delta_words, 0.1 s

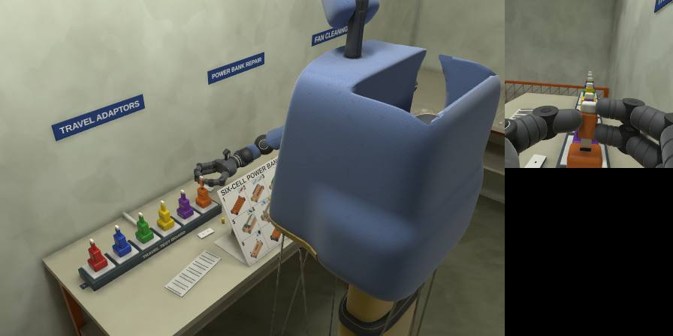R -220 966 1432, -68 -1 -73, -73 -1 68, 12, tips 0 -19 157, 15 16 159, -15 16 159. Base. Camera 1134, -1 54 84, 100 1 0

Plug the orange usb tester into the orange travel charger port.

R right 1 down 5 away 1 tipaway 0 close 12t500512493i500490496m500489494 B500500500
